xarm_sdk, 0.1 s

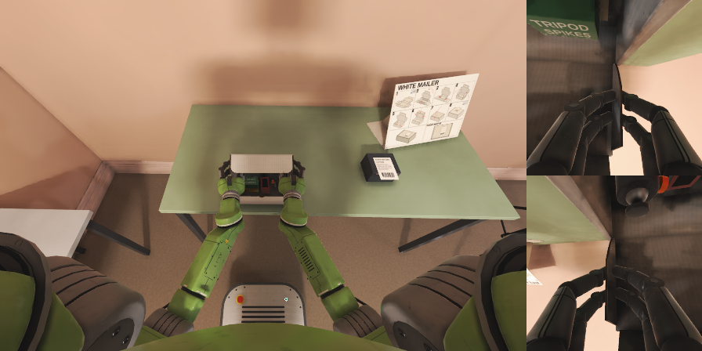R 569 -109 149, 97 -7 -22, 8 100 3, 0, tips 18 -10 146, 18 4 145, -18 7 146, -18 -7 145. L 570 119 147, 97 7 -21, -8 100 -3, 0, tips 18 9 147, 18 -4 146, -18 -7 147, -18 6 146. Base. Head 0 57. Camera 99 -1 809, 54 0 -84, 0 -100 0
right.set_servo_cartesian([569.4, -109.1, 148.7, 171.5, 77.3, 167.2])
right.set_gripper_position(0)
right.move_thumb(18.0, -9.6, 146.1)
right.move_index(18.4, 3.6, 145.2)
right.move_middle(-18.4, 6.6, 145.6)
right.move_ring(-18.4, -7.0, 145.0)
left.set_servo_cartesian([570.2, 119.4, 146.9, -171.8, 77.6, -167.4])
left.set_gripper_position(0)
left.move_thumb(18.1, 8.9, 146.6)
left.move_index(18.4, -4.3, 145.9)
left.move_middle(-18.4, -6.9, 147.1)
left.move_ring(-18.4, 6.3, 146.3)
base.move(0.0, 0.0, 0.0)
head.move(0.0, 57.2)

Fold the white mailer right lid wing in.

right.set_servo_cartesian([559.9, -109.1, 135.5, 135.5, 85.6, 131.4])
right.set_gripper_position(4)
right.move_thumb(18.3, 5.8, 138.7)
right.move_index(18.4, -13.5, 136.2)
right.move_middle(-18.4, -14.1, 134.3)
right.move_ring(-18.4, 9.6, 136.1)
left.set_servo_cartesian([560.7, 119.4, 132.7, -134.1, 85.8, -129.9])
left.move_thumb(18.4, -6.8, 139.0)
left.move_index(18.4, 15.8, 134.8)
left.move_middle(-18.4, 18.6, 133.5)
left.move_ring(-18.4, -13.3, 135.4)
base.move(-0.1, 0.0, 0.0)
